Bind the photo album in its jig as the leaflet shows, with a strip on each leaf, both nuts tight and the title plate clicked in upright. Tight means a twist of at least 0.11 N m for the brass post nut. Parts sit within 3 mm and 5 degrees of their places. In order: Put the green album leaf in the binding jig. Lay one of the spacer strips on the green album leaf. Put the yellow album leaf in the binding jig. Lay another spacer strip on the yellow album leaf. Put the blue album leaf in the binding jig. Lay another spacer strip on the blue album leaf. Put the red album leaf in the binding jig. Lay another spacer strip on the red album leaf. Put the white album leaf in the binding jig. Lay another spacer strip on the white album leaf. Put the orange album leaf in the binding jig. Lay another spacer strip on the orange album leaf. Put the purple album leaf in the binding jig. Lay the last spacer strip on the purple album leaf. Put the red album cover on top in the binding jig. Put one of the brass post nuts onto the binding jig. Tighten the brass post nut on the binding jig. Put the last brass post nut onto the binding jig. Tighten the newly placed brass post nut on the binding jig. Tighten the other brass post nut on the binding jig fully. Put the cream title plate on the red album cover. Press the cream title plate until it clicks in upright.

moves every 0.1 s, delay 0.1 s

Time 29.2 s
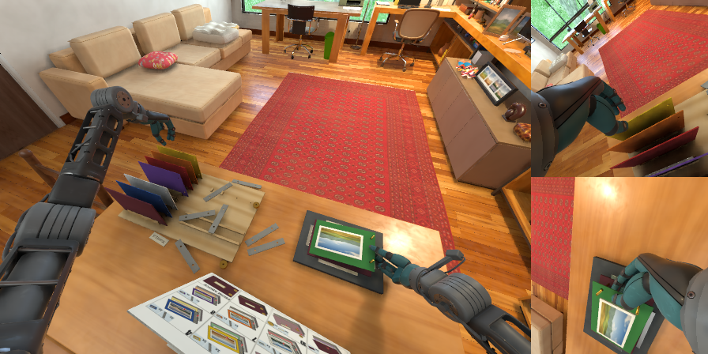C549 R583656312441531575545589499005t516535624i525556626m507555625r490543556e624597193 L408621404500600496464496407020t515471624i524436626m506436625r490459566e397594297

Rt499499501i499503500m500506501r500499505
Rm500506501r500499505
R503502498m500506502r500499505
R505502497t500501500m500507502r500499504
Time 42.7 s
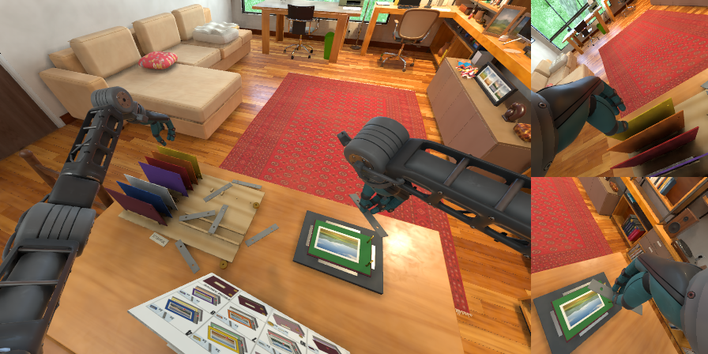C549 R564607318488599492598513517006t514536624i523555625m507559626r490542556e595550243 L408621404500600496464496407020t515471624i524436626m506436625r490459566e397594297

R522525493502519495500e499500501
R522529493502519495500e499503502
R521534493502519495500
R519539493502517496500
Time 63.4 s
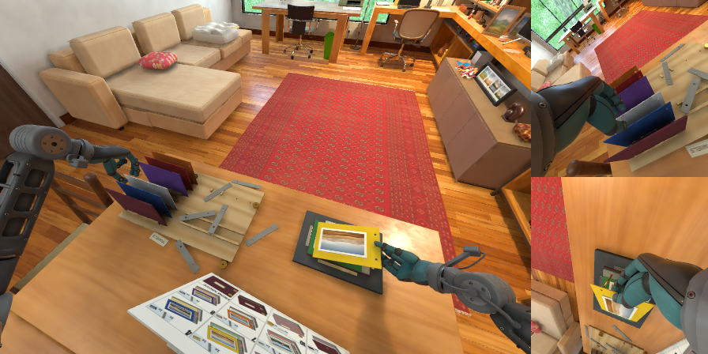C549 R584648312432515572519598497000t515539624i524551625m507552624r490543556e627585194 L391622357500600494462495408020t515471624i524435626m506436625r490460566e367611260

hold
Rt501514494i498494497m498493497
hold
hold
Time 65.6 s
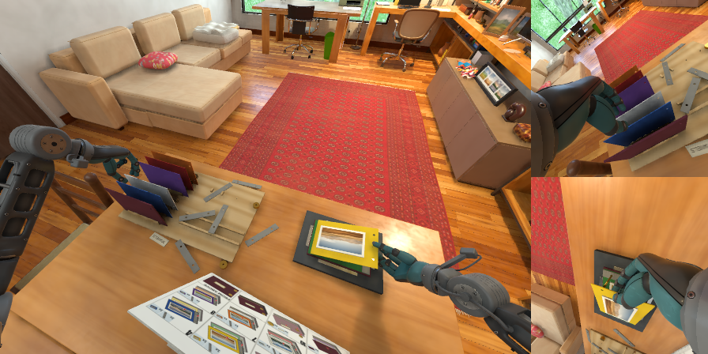C549 R583649312435517574521598497000t515539623i523551624m505551625r490543556e627585195 L390622357500600494462495408020t515471624i524435626m506436625r490460566e367611260

R501503500t500515494i499495498m500494497
R500504500
R499505500
R500504500
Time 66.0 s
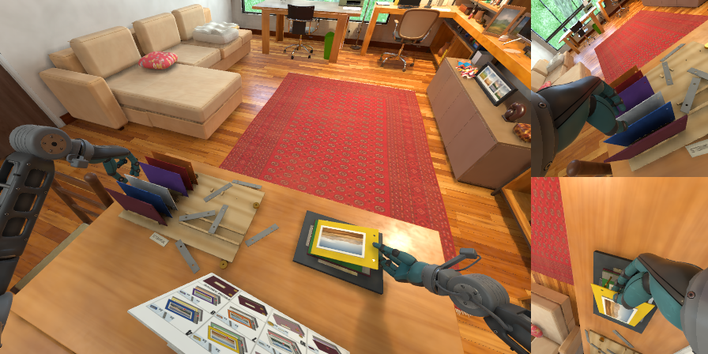C549 R583650312435517574521598497000t514539623i523551625m505551625r490543556e627585195 L390622357500600494462495408020t515471624i524435626m506436625r490460566e367611260

R500503500
R500502500
hold
hold
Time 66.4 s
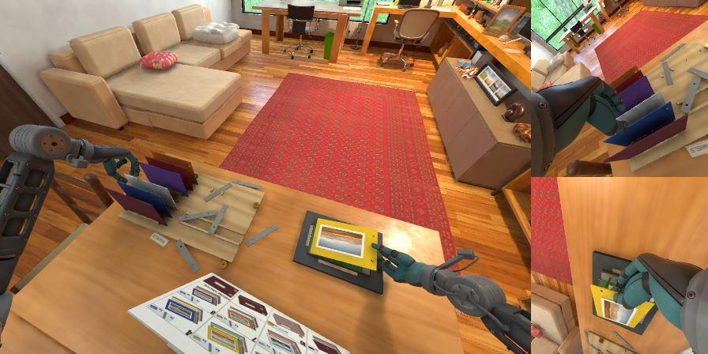C549 R583652312434517574521598497000t514539623i523551625m505552625r490543556e626586195 L390622357500600494462495408020t515471624i524435626m506436625r490460566e367611260

hold
R500500500499500499500
R500501500498500497500
R500503500497500494500
R500504500497500491500
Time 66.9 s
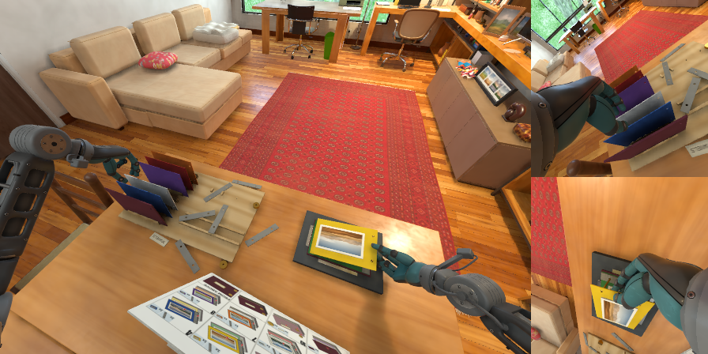C549 R583652312435519573523597495000t514539623i523551625m505552625r490543556e626586196 L390622357500600494462495408020t515471624i524435626m506436625r490460566e367611260

R499505500496500490500e499491511
R500505501496500490500
R500503501497500492500t501513495i498493497
R500502500498500495500t501510497i499494498m500495498
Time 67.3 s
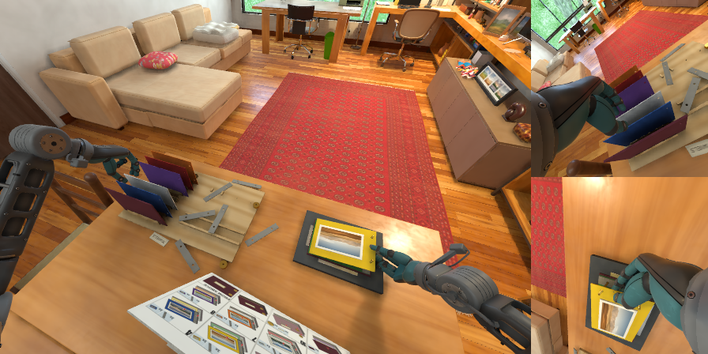C549 R583654312438531572536593491000t514540623i524553625m505551625r490543556e626582200 L390621357500600494462495408020t515471624i524435626m506436625r490460566e367611260

R500502500499500497500t500503499i500498499m500499499
R500501500t500499500i500501500m500502500
Rt499497500i500503500m500504500
Rt499496500i500504500m500505500
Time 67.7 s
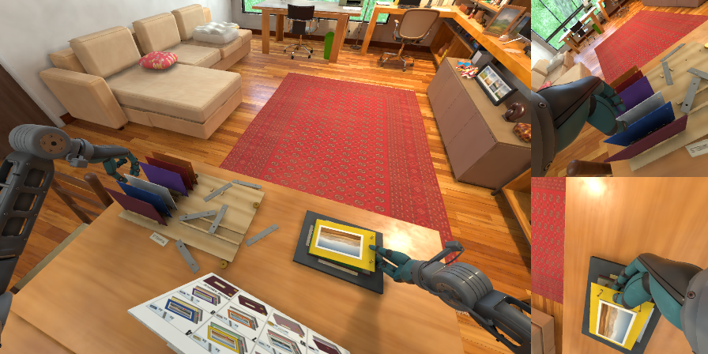C549 R583655312440536571541591489000t515538623i524554625m505552625r490543556e626582201 L390621357500600494462495408020t515471624i524435626m506436625r490460566e367611260

Rt499497500
Rt500500499
Rt500502500
hold
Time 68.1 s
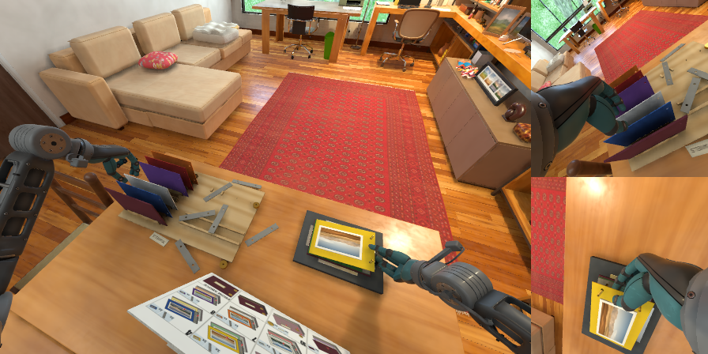C549 R583655312440536571541591489006t514536623i524558625m505557625r490543556e626582201 L390621357500600494462495408020t515471624i524435626m506436625r490460566e367611260

R502500499t500501500
R504500498
R508500497
R512499496
R514495495499500498500
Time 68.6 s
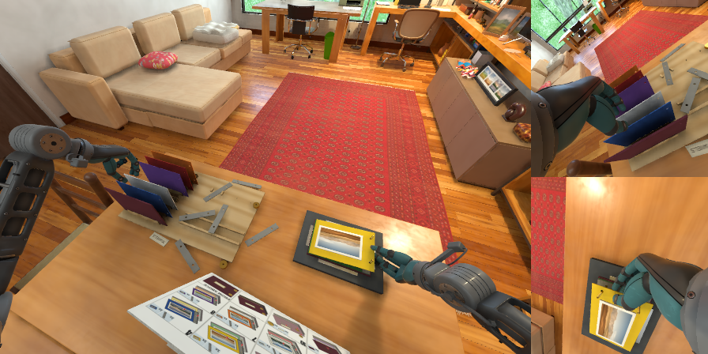C549 R585655311440536571541591489005t514537623i524558625m505557625r490543556e626582200 L390621357500600494462495408020t515471624i524435626m506436625r490460566e367611260

R513489495498500496500
R510479496497500491500t500499501i500502500m500502501r500499502
R507470497496500487500t500498501m500503500r500499505
R504465499494500485500t500497501m501503500r500499505
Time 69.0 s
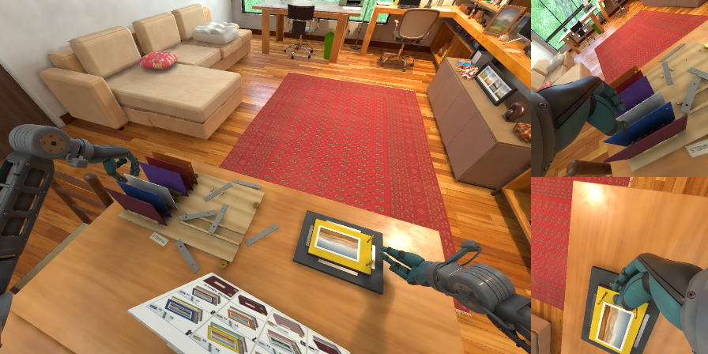C549 R590651309442541570546588487005t514537623i524558625m505557625r490543556e627579197 L390621357500600494462495408020t515471624i524435626m506436625r490460566e367611260

R502466500494500486500r500499506
R500474501496500489500r500499505
R499483501497500493500r500499504
Rt501499500r500499503
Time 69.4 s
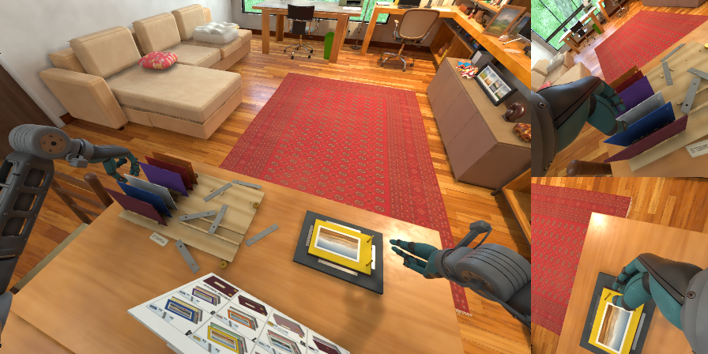C549 R592638309452556567562576481010t514534624i524560625m506560625r490541563e627574198 L390621357500600494462495408020t515471624i524435626m506436625r490460566e367611260

R500498500499500499500
R500500500
hold
hold
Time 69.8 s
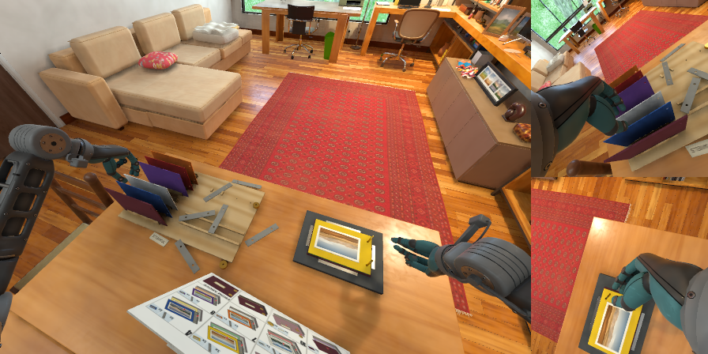C549 R591636309454559566565573480011t515533624i524560625m506560625r490540566e627573199 L390621357500600494462495408020t515471624i524435626m506436625r490460566e367611260

hold
R499498503501498499500t500495500i500506500m500505500
R499494508501496498500
R497487515501493496500e497493512
R496482522502489494500e495490517
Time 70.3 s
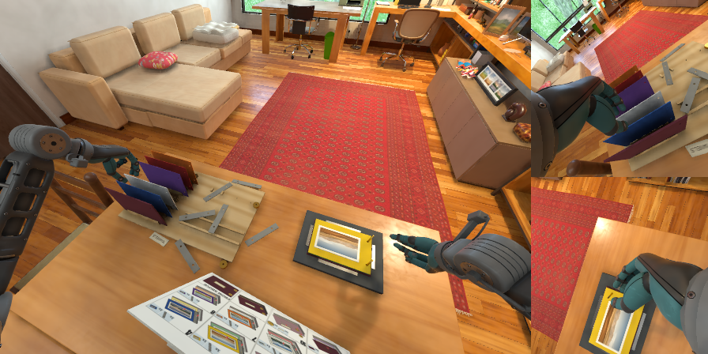C549 R591635311452559565567572483020t515529624i524565625m506564625r490540566e626572200 L390621357500600494462495408020t515471624i524435626m506436625r490460566e367611260

R495477528503486493500
R494475530503484492500
R493472532503483492500
R492473533503482491500
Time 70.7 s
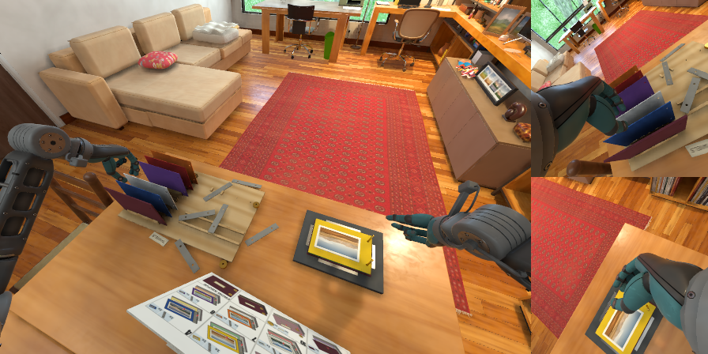C549 R588625322446562556576565501022t515529624i524566625m506565625r490540566e624568208 L390621357500600494462495408020t515471624i524435626m506436625r490460566e367611260

R491473533504482491500
R490474532504483491500
R488475532504483492500
R486475532503483492500
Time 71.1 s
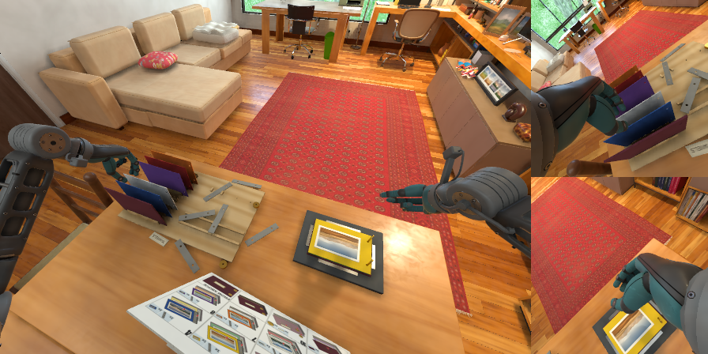C549 R584614335441567545580555524022t515529624i524566625m506565625r490540566e619565219 L390621357500600494462495408020t515471624i524435626m506436625r490460566e367611260

R484477532503483491500
R482478532504483491500
R480480531504483491500
R478482530504483492500
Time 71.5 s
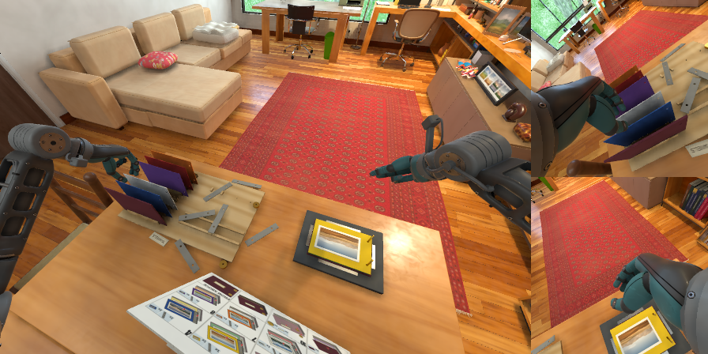C549 R577605348439573533577543547022t515529624i524566625m506565625r490540566e611562231 L390621357500600494462495408020t515471624i524435626m506436625r490460566e367611260

R474484528503483492500
R471487526503483491500
R468491522504483491500e473495524
R466496519504483491500
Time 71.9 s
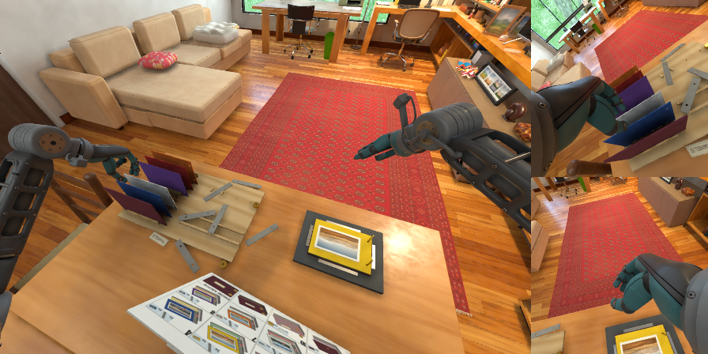C549 R566599359442579521567532567022t515529624i524566625m506565625r490540566e599561242 L390621357500600494462495408020t515471624i524435626m506436625r490460566e367611260

R464501514504483491500
R463507509504483492500
R463512503503483492500
R464516499503483492500
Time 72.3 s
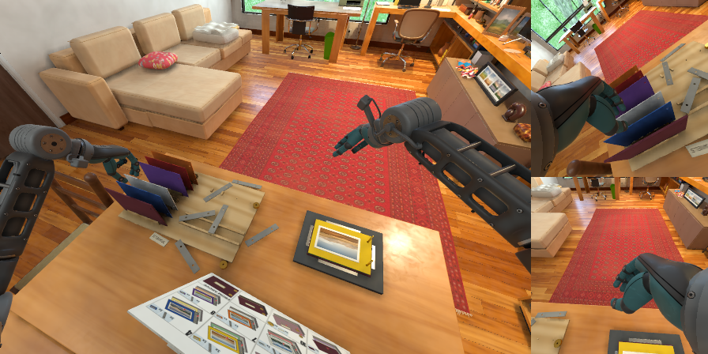C549 R551601364448585511551520584022t515529624i524566625m506565625r490540566e590561250 L390622357500600494462495408020t515471624i524435626m506436625r490460566e367611260

R464519495504483491500
R465521491504483491500
R467522489503482492500
R469524487503482492500
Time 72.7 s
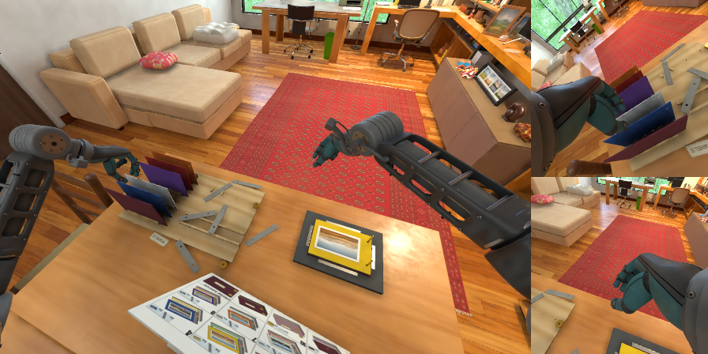C549 R537609361457590504531510595022t515529624i524566625m506565625r490540566e587564252 L390621357500600494462495408020t515471624i524435626m506436625r490460566e367611260

R471525486503483492500
R471526484503483492500
R472527483503483492500
R473527482503483491500
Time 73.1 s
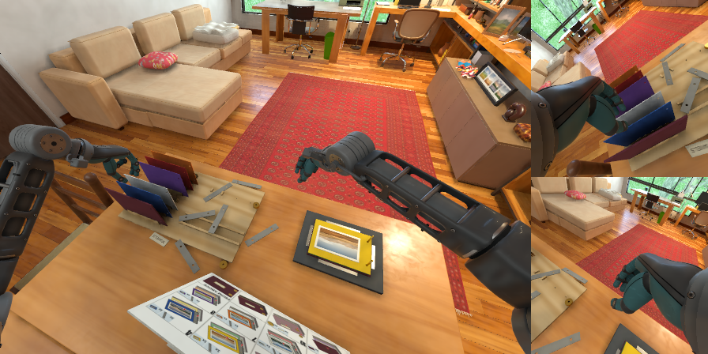C549 R525620355468595499506504600022t515529624i524566625m506565625r490540566e586567253 L390621357500600494462495408020t515471624i524435626m506436625r490460566e367611260

R474527481503482491500
R475527480503482492500
R477529479503483492500
R477528478503483492500
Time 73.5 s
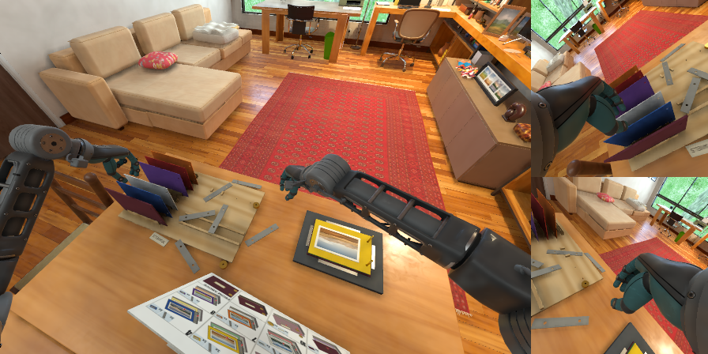C549 R515631346481598497481500598022t515529624i524566625m506565625r490540566e585571254 L390621357500600494462495408020t515471624i524435626m506436625r490460566e367611260

R478529478503482491500
R478528478503483492500
R480526480503485493500
R483522482503487494500e494501504
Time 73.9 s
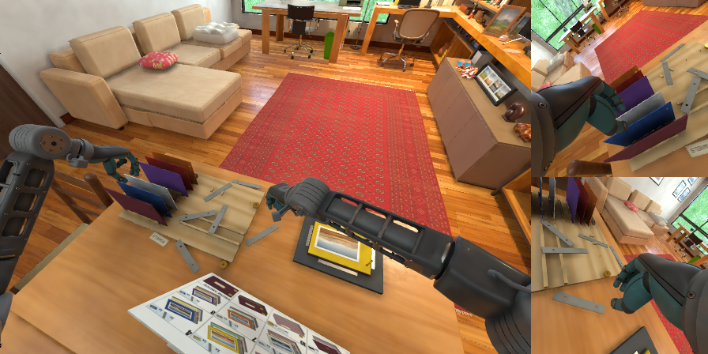C549 R506643337493600498458499591022t515529624i524566625m506565625r490540566e583574254 L390621357500600494462495408020t515471624i524435626m506436625r490460566e367611260

R489516488502490495500e495499502
R493509493501494497500e496501502
R496504497
L500500500
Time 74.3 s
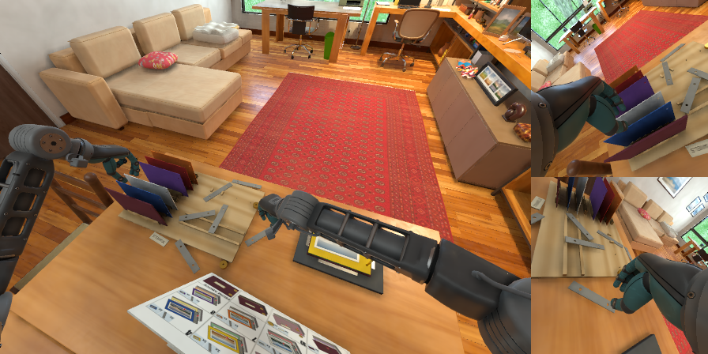C549 R502649333500600501446499584022t515529624i524566625m506565625r490540566e581575255 L390621357500600494462495408020t515471624i524435626m506436625r490460566e367611260

hold
hold
R498503498
R494508496
R488515492499499500500
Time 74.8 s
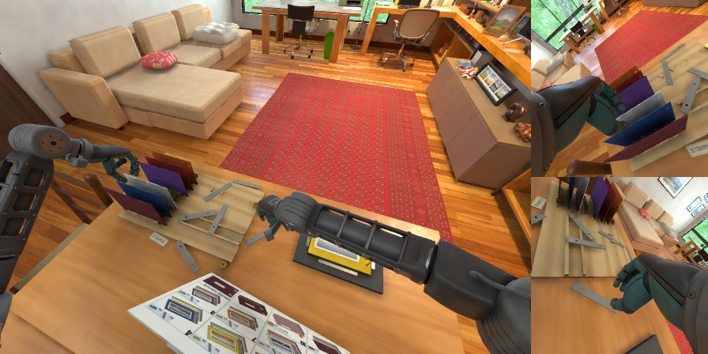C549 R501650332499600500447499585022t515529624i524566625m506565625r490540566e581575256 L390621357500600494462495408020t515471624i524435626m506436625r490460566e367611260

R484521490
R486523492500499501500
R491521494
R497515497
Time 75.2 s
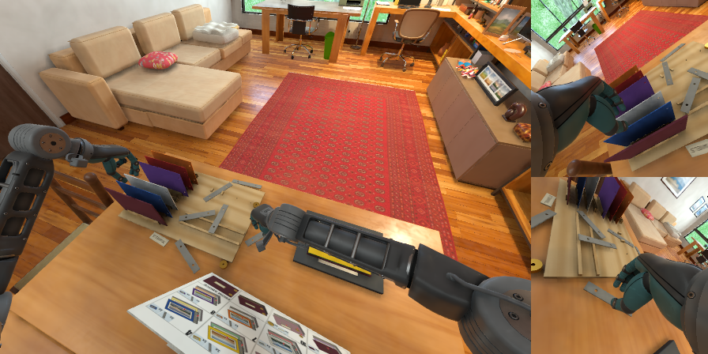C549 R496658329499600500445499584022t515529624i524566625m506565625r490540566e578579257 L390621357500600494462495408020t515471624i524435626m506436625r490460566e367611260

R499509499
hold
R500502500
hold
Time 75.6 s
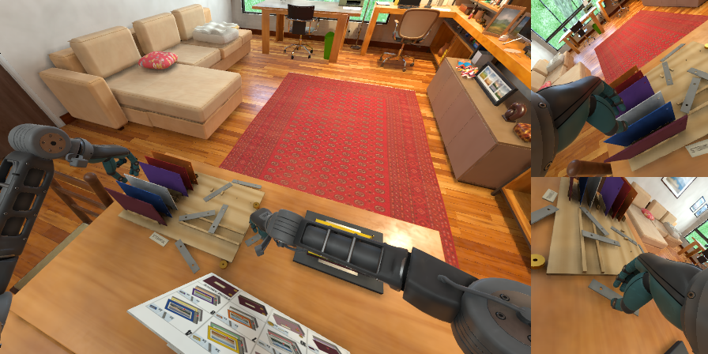C549 R495661328499600500445499584022t515529624i524566625m506565625r490540566e577582257 L390621357500600494462495408020t515471624i524435626m506436625r490460566e367611260

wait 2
R500501501
R501502501499500500500
R501504501
R501505501
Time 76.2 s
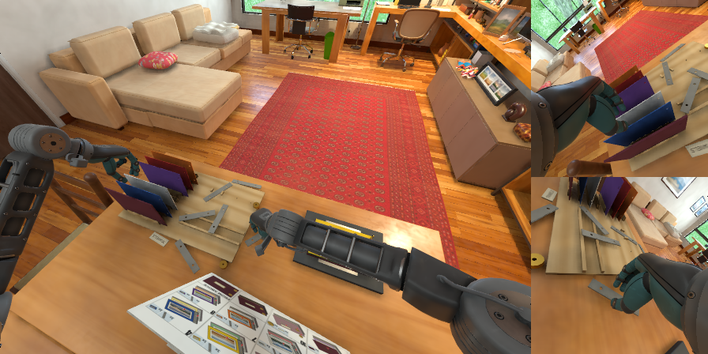C549 R495662328499600499446500584022t515529624i524566625m506565625r490540566e577582257 L390621357500600494462495408020t515471624i524435626m506436625r490460566e367611260

R500506500
R500505500
R500505500
R500504500
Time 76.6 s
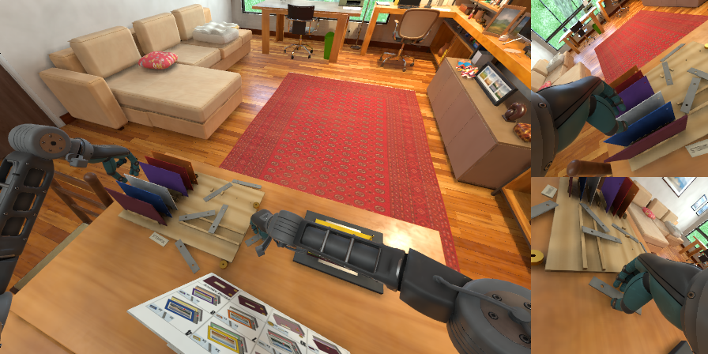C549 R495664329499600499445500584022t515529624i524566625m506565625r490540566e576583257 L390621357500600494462495408020t515471624i524435626m506436625r490460566e367611260

R500503500
R500500500
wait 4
Rt500500501
Rt500504500i500495500m500496500
hold
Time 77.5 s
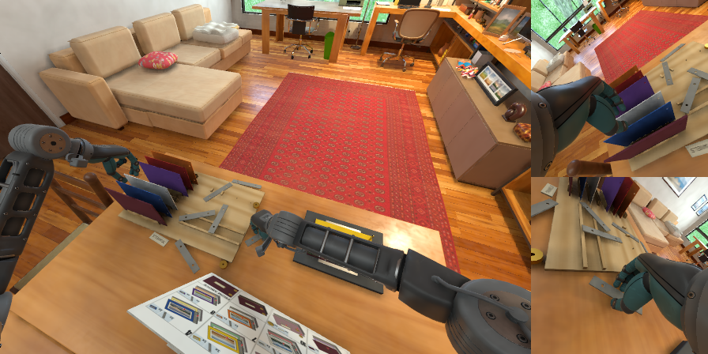C549 R495665329499600499445500584022t515528624i524566625m506565625r490540566e576584257 L390621357500600494462495408020t515471624i524435626m506436625r490460566e367611260

Rt500505500i500495500m500496500
Rt500504500i499495500m500496500
Rt500504500i500495500m500496500
Rt500501500i500498500m499500500
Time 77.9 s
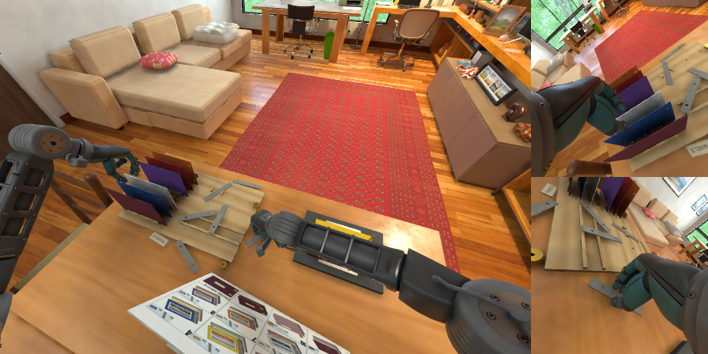C549 R495665329499600499445500584014t515532625i524560626m506561625r490540566e576584257 L390621357500600494462495408020t515471624i524435626m506436625r490460566e367611260

Rt500504499i499499499m500499499r500500499
Rt501510497i499496498m500496498r500500497
hold
Rr500500497
